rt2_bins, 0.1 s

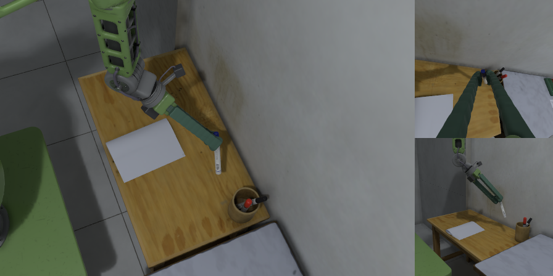R 714 -62 711, 57 -42 -71, 5 -84 54, 13. Camera 386 -502 1796, 26 37 -89, 91 -40 10

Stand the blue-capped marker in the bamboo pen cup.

0 132 114 133 143 117 102 255
